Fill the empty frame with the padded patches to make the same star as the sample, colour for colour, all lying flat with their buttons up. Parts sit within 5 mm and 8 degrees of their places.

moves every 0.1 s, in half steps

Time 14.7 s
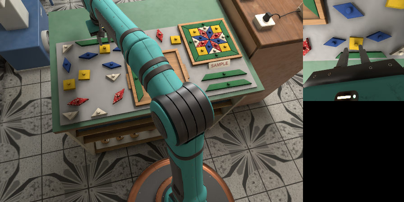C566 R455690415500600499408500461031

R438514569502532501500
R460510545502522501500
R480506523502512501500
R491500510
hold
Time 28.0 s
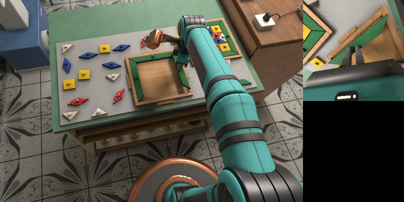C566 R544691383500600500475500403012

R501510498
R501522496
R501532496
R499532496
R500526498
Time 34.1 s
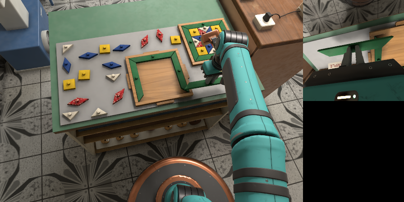C566 R570686362501600500403501476012

R348498466
R346500466501498502500
R346502466
R350508467
R366516468
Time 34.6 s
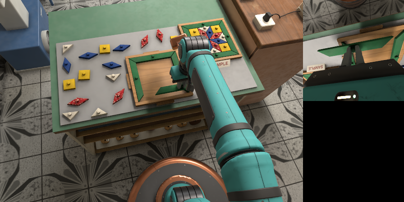C566 R540686356501600500403501474012

R387524474499498502500
R416524480
R443520487
R469512492
hold
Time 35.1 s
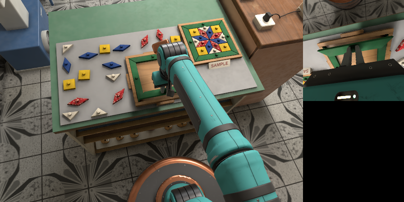C566 R526691353500600500404500474012

hold
hold
hold
R501510498
R502522501
R502532501
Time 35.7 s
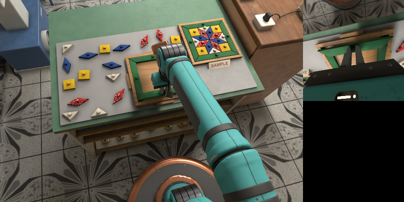C566 R525693353500600500404500474012

R502532501
R501528498
R501520498
R501512498
hold
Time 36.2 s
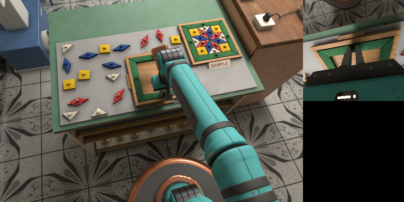C566 R525698353500600500404500474012

hold
hold
R501498498500500500512
hold
hold
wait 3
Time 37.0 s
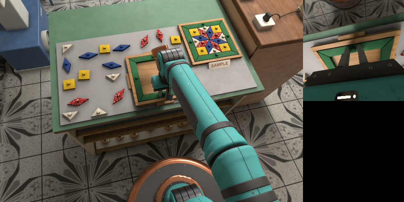C566 R525698353500600500404500474024

R501476498
R496454499500500500507
R473446501
R443454503
R398472507
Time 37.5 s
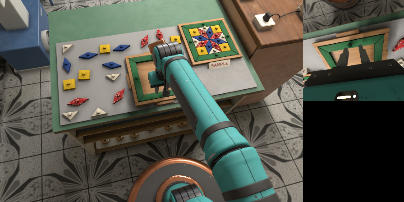C566 R520690353500600500404500474031

R362482512500502500500
R337492513
R325494512
R323498512
R323498512
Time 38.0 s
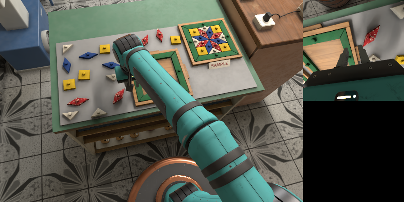C566 R488689356501600500403501474031

R323498512501502502500
R323498512
R323498513
R323498514499502502500
R323500514
